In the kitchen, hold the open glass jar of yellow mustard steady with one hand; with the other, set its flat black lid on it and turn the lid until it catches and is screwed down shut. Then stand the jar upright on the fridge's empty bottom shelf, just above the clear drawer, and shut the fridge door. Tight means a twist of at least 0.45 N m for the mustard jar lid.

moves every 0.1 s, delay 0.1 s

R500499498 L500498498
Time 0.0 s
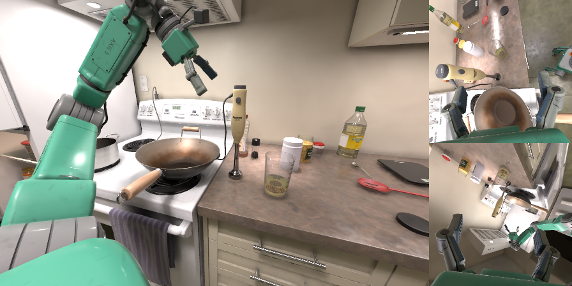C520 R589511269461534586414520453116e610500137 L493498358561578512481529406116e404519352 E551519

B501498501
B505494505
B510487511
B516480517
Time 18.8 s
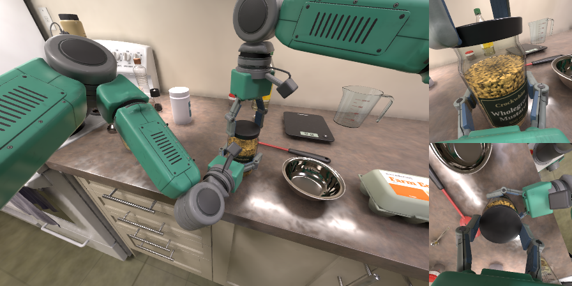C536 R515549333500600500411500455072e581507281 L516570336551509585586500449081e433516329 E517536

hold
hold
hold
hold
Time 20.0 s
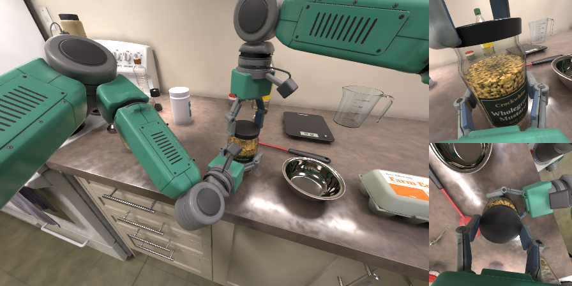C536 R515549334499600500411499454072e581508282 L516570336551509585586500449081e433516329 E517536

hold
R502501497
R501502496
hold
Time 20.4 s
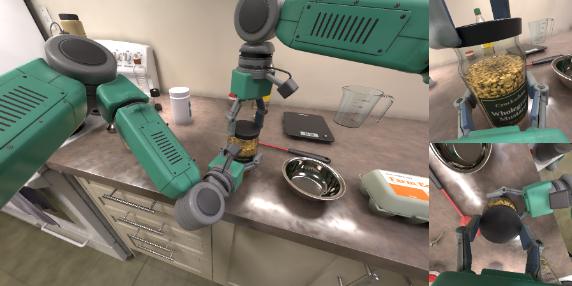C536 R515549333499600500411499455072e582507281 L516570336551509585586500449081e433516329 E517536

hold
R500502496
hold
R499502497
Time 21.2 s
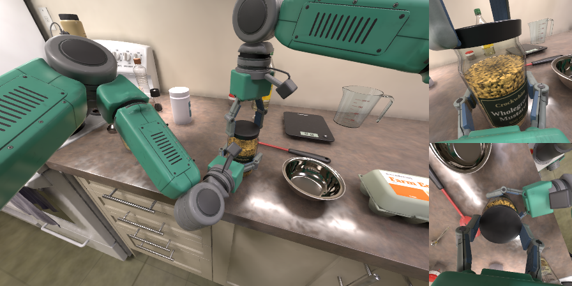C536 R515549334500600501411500455072e581507281 L516570336551509585586500449081e433516329 E517536

R500502498499500500500
hold
R501500498
R501501498500500499500
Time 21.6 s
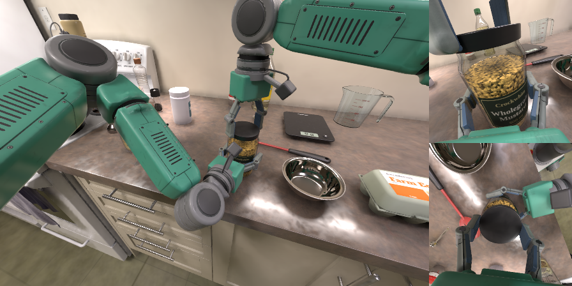C536 R515550333500600500411500455072e581507281 L516570336551509585586500449081e433516329 E517536

R501502498500500498500
R501502498500500497500
R501502499
R501502499500500498500
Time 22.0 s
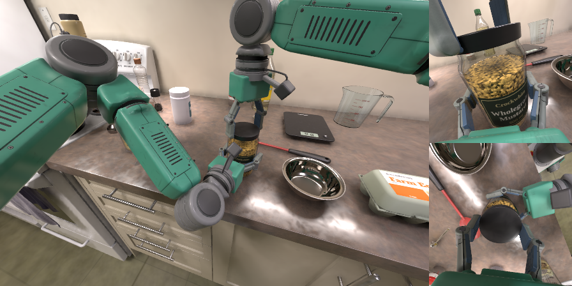C536 R515550333502600499411501455072e580507282 L516570336551509585586500449081e433516329 E517536

R501502499499500498500
hold
R501502499499500499500
R501499499500500500500 L501497499500500500500
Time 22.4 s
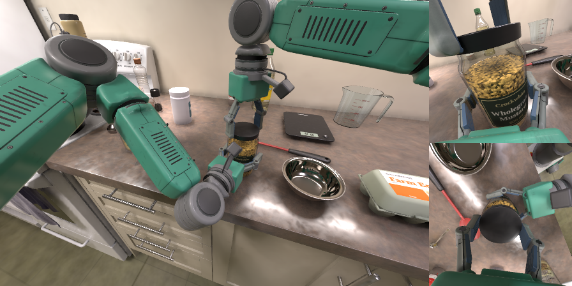C536 R515550334502600498411501455072e579507282 L516570336551509585586500449081e433516329 E517536

hold
hold
hold
hold
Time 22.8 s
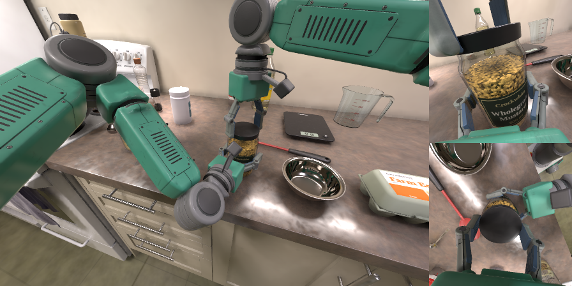C536 R515550334502600498411501455072e579507282 L516570336551509585586500449081e433516329 E517536

R501499498501503500500
R501499498501512500500
R501500498501524500500
R501500498501536499500
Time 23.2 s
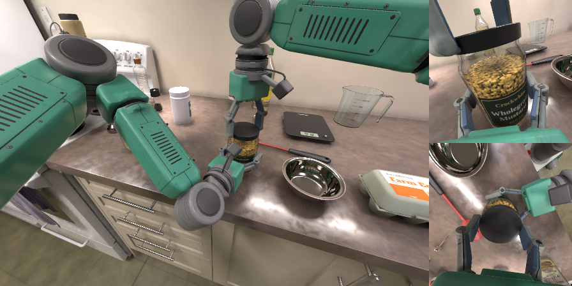C536 R515550334502600498406501465072e580507281 L516570336551509585586500448081e433516329 E517536

R500500498501545499500
R500501499501549498500
R501501499501550498500
R501501498501549498500
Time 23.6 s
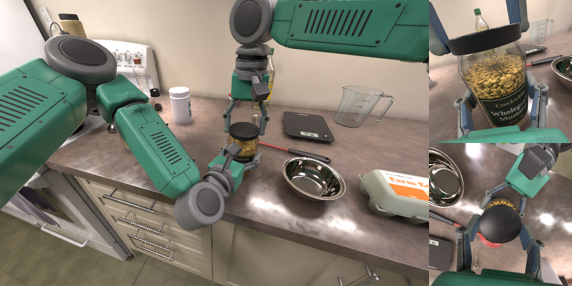C536 R515550334501600498404502526072e579503280 L516570336551509585586499448081e433516329 E517536

R501501498501549498500
R501501498501549498500
R501501498501550497500
R501502498500548497500
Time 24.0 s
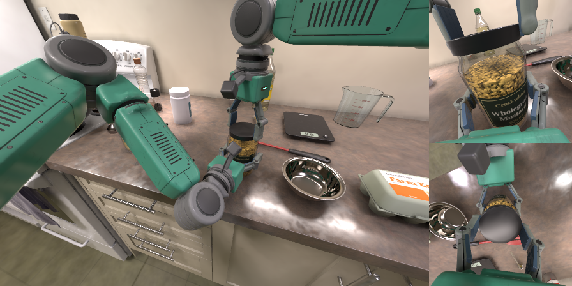C536 R515550334500600499443501582072e578497277 L516570336552509585586499448081e433516329 E517536

R501502498500538497500
R501502498499526498500
R501501497499519498500
R501501497499516499500
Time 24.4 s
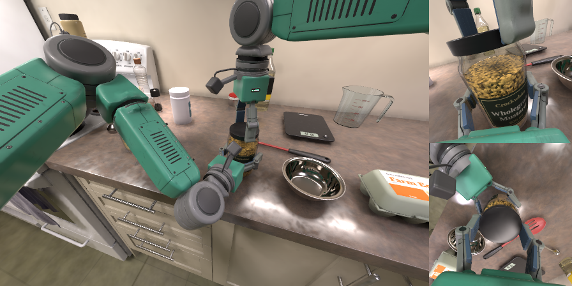C536 R515550334501600499488501599072e575492275 L516570336552510585586499448081e432516329 E517536

R501502497499516499500
R501502498499517499500
R500501498499520499500
R500501498499530499500
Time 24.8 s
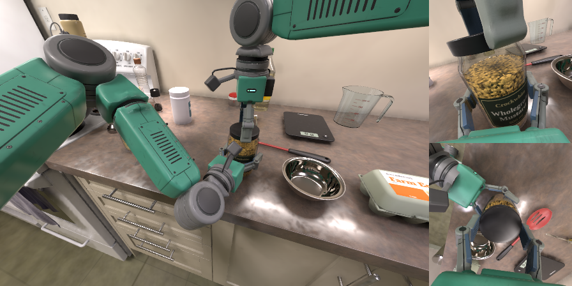C536 R515550334501600500512500599072e574490274 L516570336552510585586499448081e432516329 E517536

R500501497499541499500
R500502497500548499500
R500502497500550498500
R500502498499550498500
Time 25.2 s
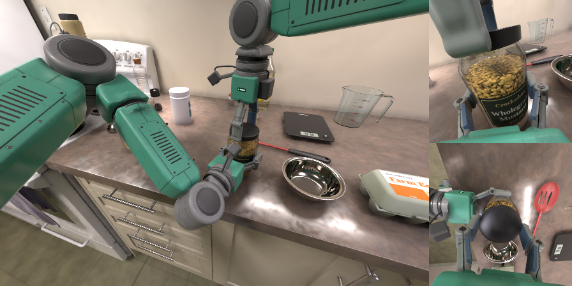C536 R515550334501600500564500577072e571486271 L516570336552509585586499448081e432516329 E517536

R500502498500549499500
R500502498500549499500
R501502498501549499500
R500502498500550499500
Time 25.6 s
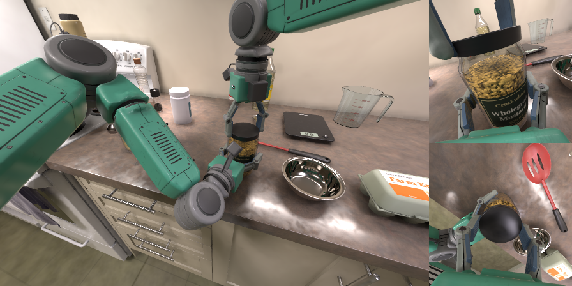C536 R515551334501600499598499518072e565481268 L516570336551509585586499448081e433516329 E517536

R500501498501550498500
R500501498501549498500
R501501497501549498500
R501502498500549498500
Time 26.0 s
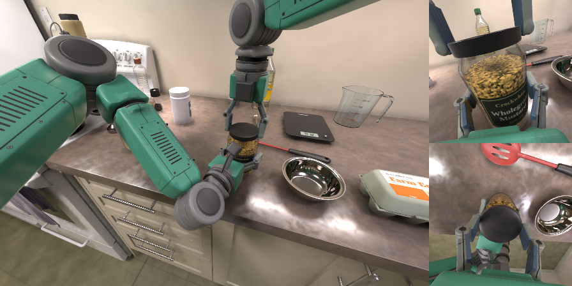C536 R515551334501600499587499451072e558477264 L516570336551509585586499448081e433516329 E517536

R501501498500548498500e480499496
R501502498500545498500e487501499
R501502498500543498500e492502501
R501501498500543498500e495504503 L500498499
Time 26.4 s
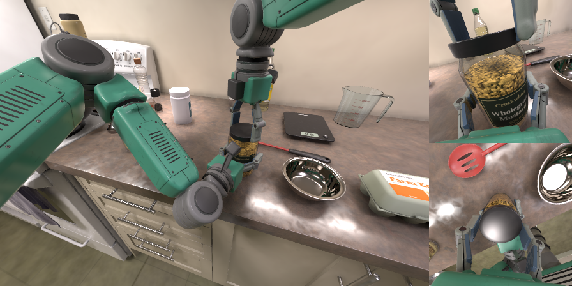C536 R515551334501600499541499409072e552475261 L517570336554509584584499446081e432516329 E517536

R500498498500493501500e501503503 L501498500500499500500
L501498501
hold
hold
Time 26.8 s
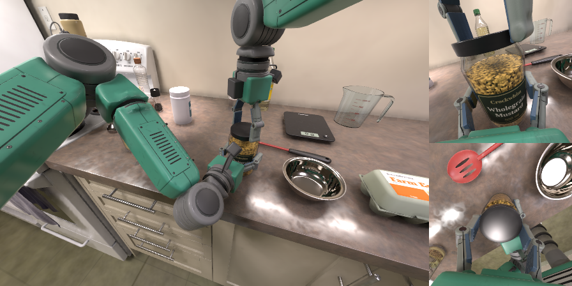C536 R515551334501600500539499408071e552474260 L516570335552509585585500448080e433516329 E517536

hold
R499498497499501500500e504504506
R499498497499506500500e507505507
R500498497500511501500
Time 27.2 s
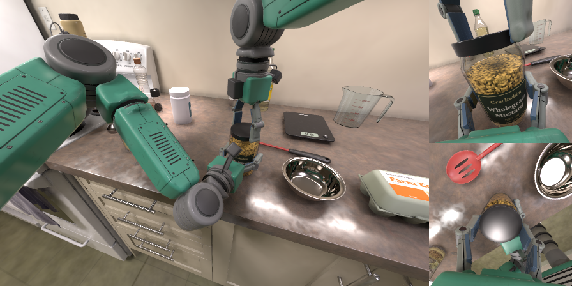C536 R515551334501600499537499407071e552475260 L517570335553509584585499447080e433516329 E517536

R499499497500513501500
hold
R499498497
hold
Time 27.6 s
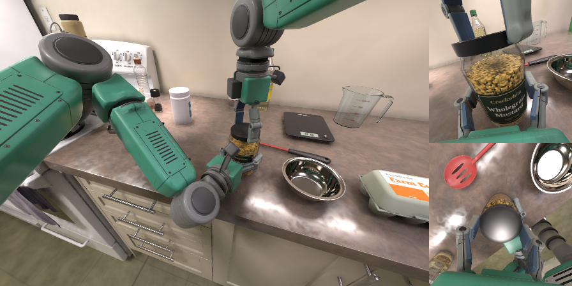C536 R515551334501600499527499404071e553475261 L517570335556509582583499444080e431515329 E517536

R500499497500503501500
hold
hold
R501498498500500500500
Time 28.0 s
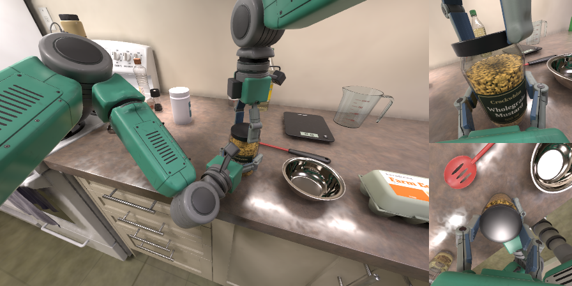C536 R515551334501600500527499404071e553474260 L517570335556509582583500444080e431515329 E517536

hold
hold
hold
hold
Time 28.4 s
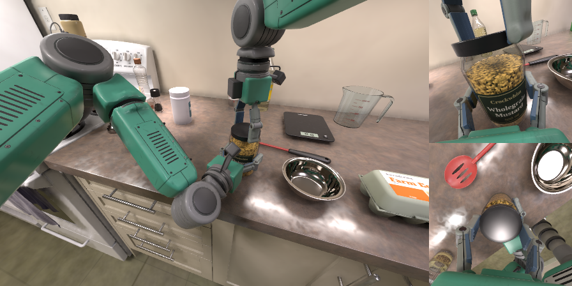C536 R515551334501600500528499404071e553475260 L517570335555509583583500445080e431515329 E517536

R501498498500500500500
hold
hold
hold
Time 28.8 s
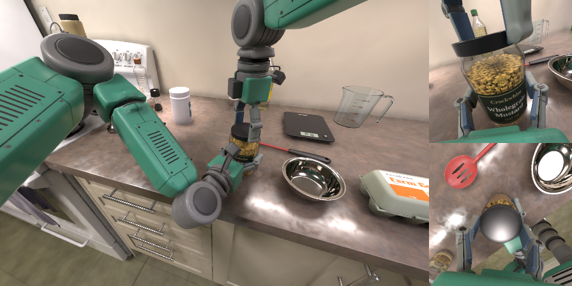C536 R516551334501600500528499404071e553475261 L517570335555509583584500445080e432515329 E517536

R500498497500501500527
R499498496
R499494495499503500500
R500488494499504500500 L500497500
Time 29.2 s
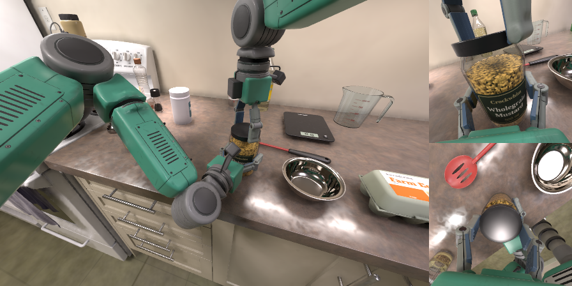C536 R515551334501600500528499404075e553474260 L517570335555509583584500445080e432515329 E517536

R502479493 L501495499
R503472491 L500491498500498500500
R504465489 L499485496500497500500
R504461488 L498481494501497500500
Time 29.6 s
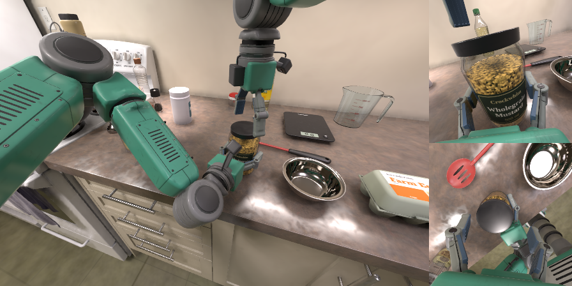C536 R516542331501600499524499403099e553472257 L517569336552510585585499448080e432515329 E517536

R504462488 L498479493501497500500
R503467490 L497481493
R503476493e505498497 L498484494
R502484495 L498489495500499500500
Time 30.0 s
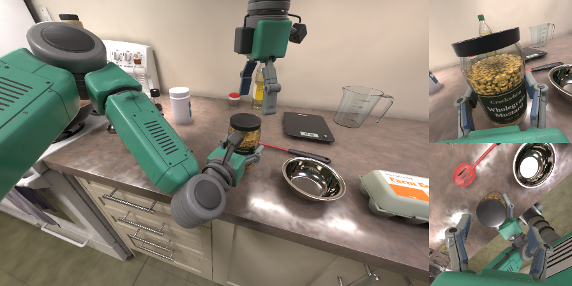C536 R517528328501600499524499403099e554467252 L515562334549510587587499451080e431511328 E517536

L500493496
R501496497
hold
hold
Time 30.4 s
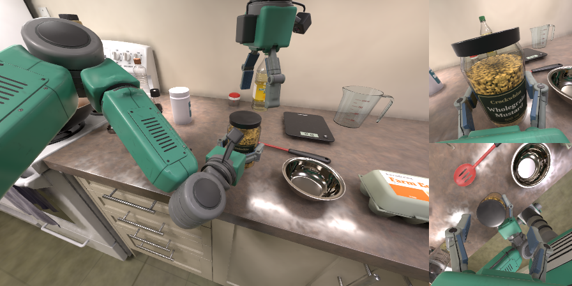C536 R517526327501600499525499403099e555467251 L515560333549510587587499451080e431510327 E517536

hold
B497503501
B491509503
B483516505
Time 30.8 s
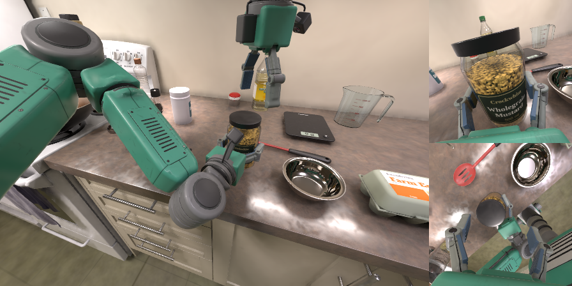C536 R517526327501600499525498403099e554466251 L515561333549510587587499451080e431510327 E517536

B476523507
B469530509
B464535510
B459540512
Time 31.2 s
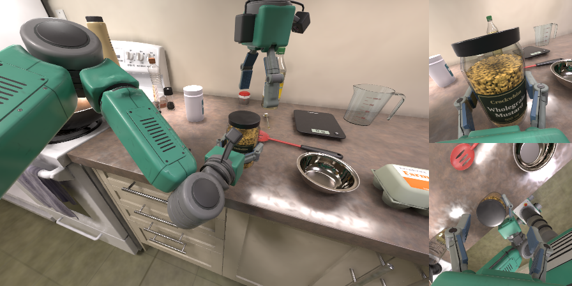C536 R516526327500600499525499403099e555467252 L514560333548510587587500451080e431510329 E517536

B454543513
B451546514
B448548515
L500497498 B447550516
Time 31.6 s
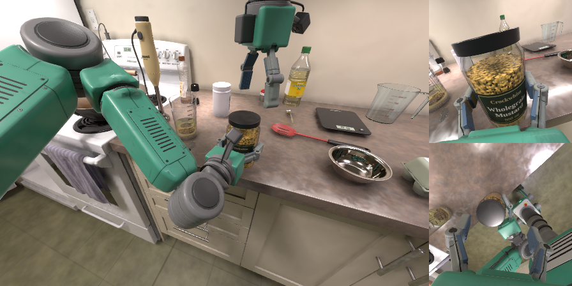C536 R517526327501600499525499403099e557467253 L514560333549510587587499451080e434510329 E517536

B446550516
B447550516
R500499499 B447549516
B450547515
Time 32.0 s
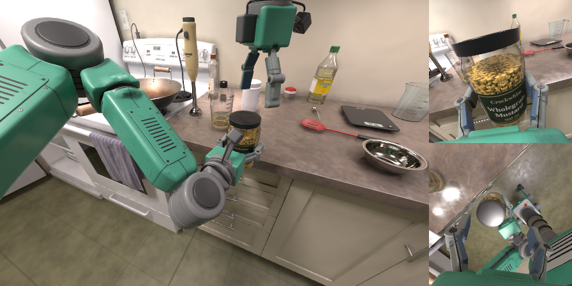C536 R517526327501600499525499403099e558466252 L515560333549510587587499451080e435510329 E517536

B454544513
B459540512
B463535511
B469529509
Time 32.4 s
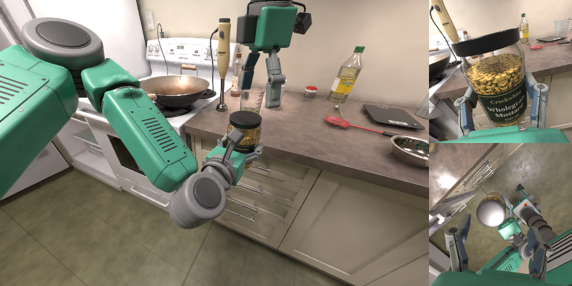C536 R518526327501600499524498403099e558467252 L515560333549510587587499451080e435510329 E517536

B475523507
B482517506
B489510504
hold
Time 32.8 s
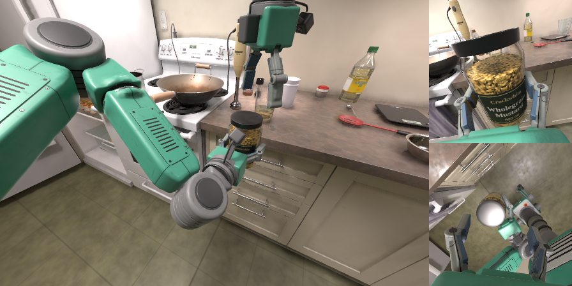C536 R518526327501600499524499403099e557466251 L516560333549510587587499451080e433510327 E517536

hold
hold
hold
hold
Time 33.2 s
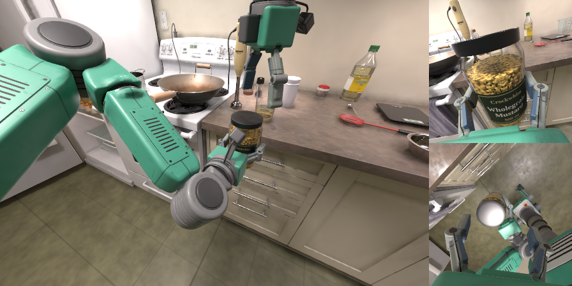C536 R518526327501600499524499403099e556466250 L516560333549510587587499451080e432510327 E517536

hold
hold
hold
hold
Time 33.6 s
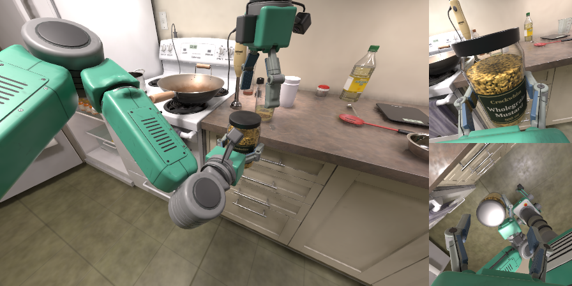C536 R517526327501600499525498403099e555467251 L515560333549510587587499451080e431510327 E517536

hold
R506498495501498500500 L498502498
R513497491502495499500 L495509497
R524496484503491499500 L490519496
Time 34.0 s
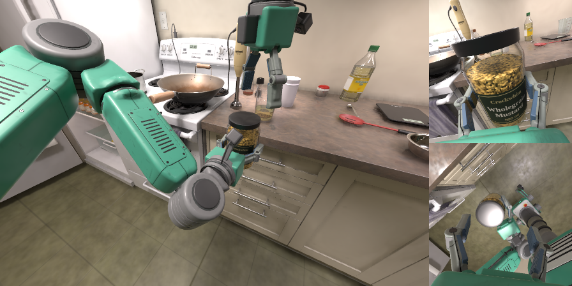C536 R519526326501600499526499404099e555466250 L514562333549510587587499451080e431510327 E517536

R534496478503488498500 L487527496500501500500
R544495473504484498500 L482536495
R549495470505482497500e543486468 L478541494501501500500
R551494469505481496500e546489466 L475543492501501501500
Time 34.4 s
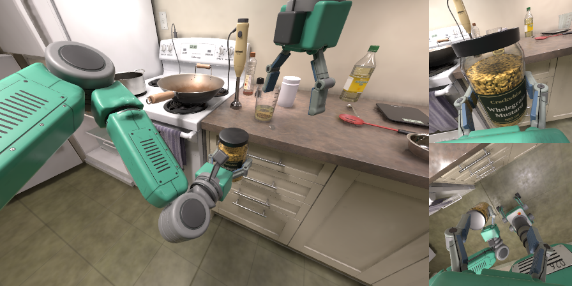C536 R533525318503600505544503410099e566460240 L508575332550510586587499450080e430518330 E517536

R551494468504481495500e547494467 L474542492500501501500
R551494468504480495500e557502470 L472541491
R551494469504480495500e568513475 L471540490500501500500
R552495469504481495500e574523478 L471539490e487537502
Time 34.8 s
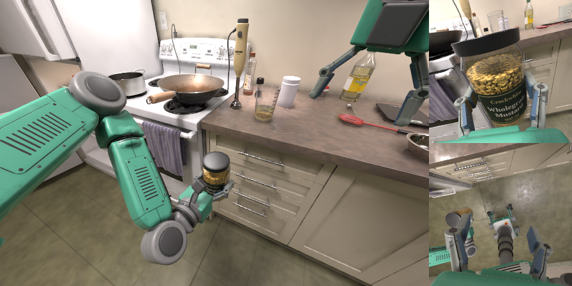C536 R553523306507599513567505426099e587457225 L496593329551509586586500449080e429532332 E517536

R552495469504482494500e574532480 L472539490500501500500e471546500
R552495469503481493500e571540481 L471540490500501500500e457553495
R551494469503481493500e565547481 L471539491e450552489
R551494469503482492500e558550479 L474536492501501500500e453545486
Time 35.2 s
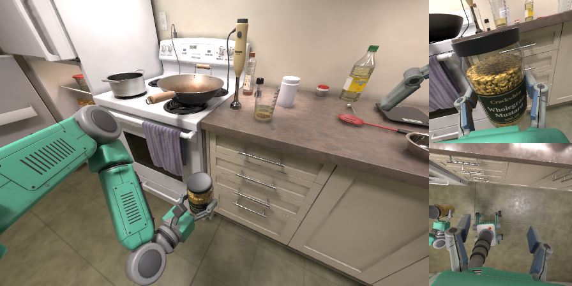C536 R574522294510597522585503448099e616469215 L484610325552509585585500447080e418550332 E517536

R550494470503483492500e546545474 L479530493e460535484
R546495472502484492500e534537472 L484521494500501500500e472523487
R540495476502486493500 L489513496e482513491
R529496482501490495500 L495504498e491505496
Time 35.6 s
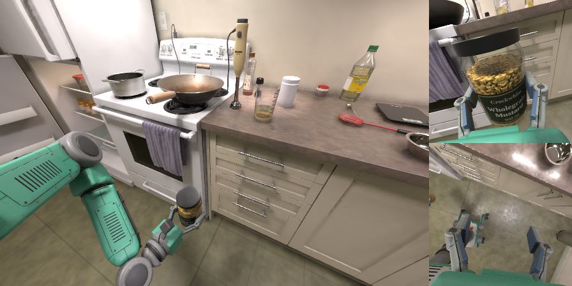C536 R593520282513595529595496470099e637487204 L476622323553509584584500446080e402566327 E517536

R519497488500494497500
R508498494
hold
R499498499500500499500
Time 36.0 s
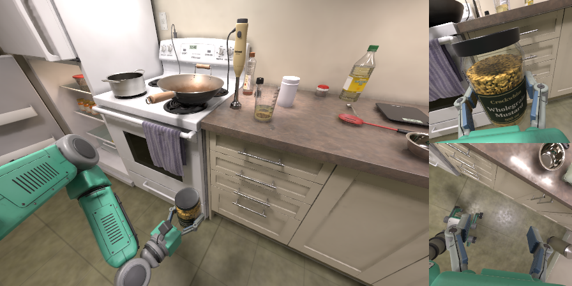C536 R600519278514594531597493478099e641494197 L476623323553509584584500446080e400567326 E517536

hold
R499499499
hold
hold
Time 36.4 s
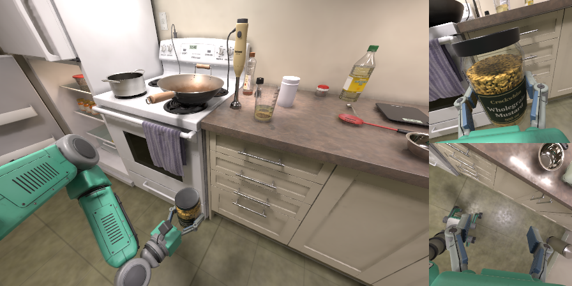C536 R600519279514594531597492478099e641494197 L476623323553509584584500447080e400567326 E517536

R498498499 L499498500
R497498500
L498498500
R498499499
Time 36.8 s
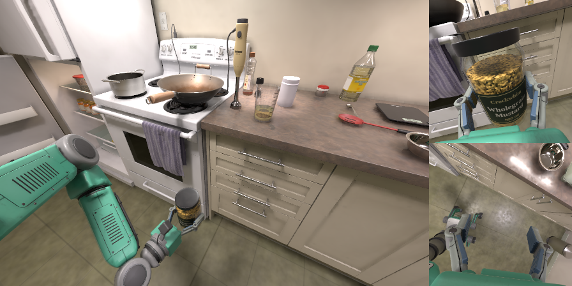C536 R600519279514594531597492478099e641494198 L476623324553509584584500446080e400567326 E517536

hold
hold
R499498499 B500501500
B500504500
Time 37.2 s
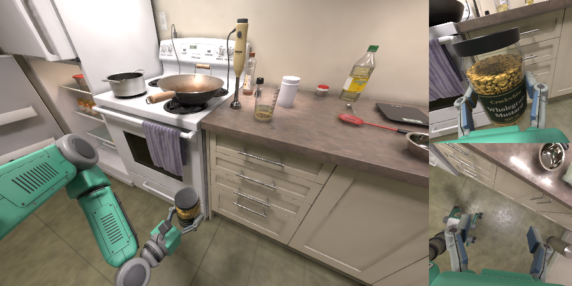C536 R600520279514594531597492478099e641494198 L475624324553509584584500446080e400567326 E517536

B501508499
B502514498
B502521498
B503527498
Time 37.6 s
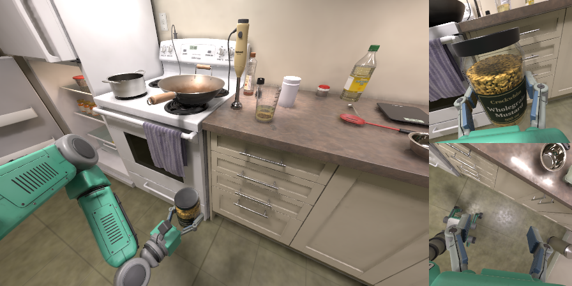C536 R599520279514594531597493478099e640493198 L475623324553509584585500447080e399567326 E517536

B504533497
B504538496
B504543496
B505547496
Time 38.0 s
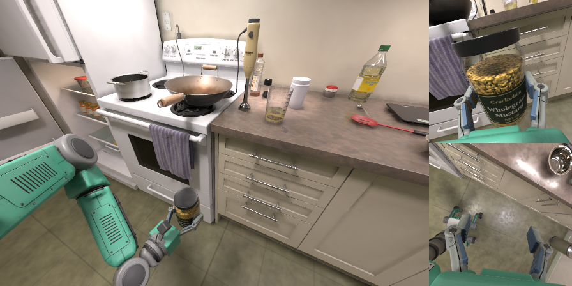C536 R598520279514594531597493478099e641493198 L474624324553509584585500447080e400567325 E517536

B506552495
B507556494
B507561494
B508565494
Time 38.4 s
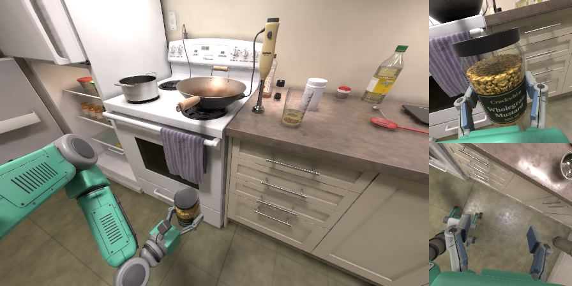C536 R599520279514594531597493478099e639493199 L474623324553509584585500447080e398567326 E517536

B508568494
B508571493
B508573493
B509575493
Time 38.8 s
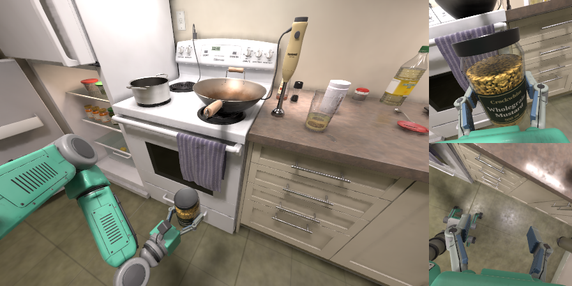C536 R599519279514594531597493478099e643493197 L475624324553509584584500447080e401567324 E517536

B509576493
B509577493
B509578493
B509579492
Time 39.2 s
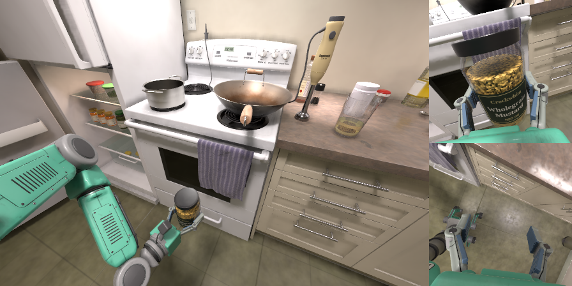C536 R599519279514594531597492478099e644493197 L475623324553509584584500446080e402567324 E517536

B509578492
B509578493
B509576493
L500497499 B509575493
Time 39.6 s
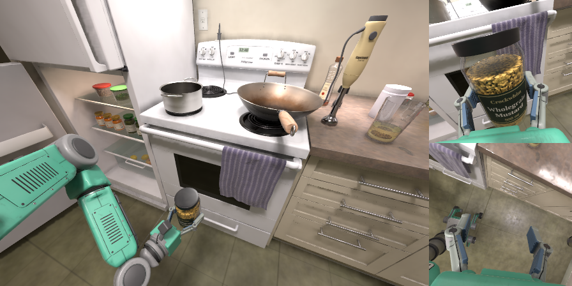C536 R599519279514594531597492478099e644493197 L475624324553509584584500446080e403567324 E517536

B508572493
B508570494
B508566494
B507563494
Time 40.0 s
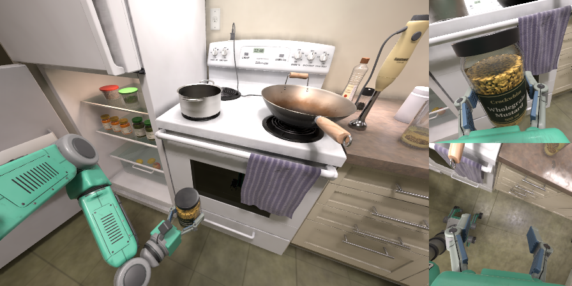C536 R600519279515594531597492478099e645494196 L476623324553509584584500446080e403567324 E517536

B506560494
L501497498501500500500 B506556494
L500497498 B506551495
B506546496
